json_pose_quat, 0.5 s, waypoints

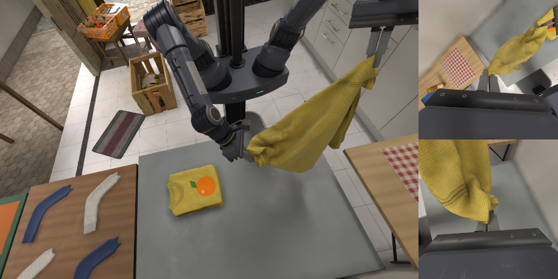R 586 -124 280, 34 53 -78, 93 -32 19, 3. L 565 148 579, 36 0 -93, -67 -69 -26, 3. Base. Camera 866 -241 911, -53 -1 -85, 20 97 -14
{"right": {"position": [0.586, -0.124, 0.280], "rotation": [0.114, -0.750, -0.571, -0.314], "gripper": 0.003}, "left": {"position": [0.565, 0.148, 0.579], "rotation": [0.073, -0.903, 0.387, -0.170], "gripper": 0.003}, "base": [0.000, 0.000, 0.000]}

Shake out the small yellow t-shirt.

{"right": {"position": [0.593, -0.168, 0.358], "rotation": [0.016, -0.724, -0.646, -0.240], "gripper": 0.000}, "left": {"position": [0.580, 0.182, 0.560], "rotation": [0.106, -0.832, 0.518, -0.166], "gripper": 0.000}}
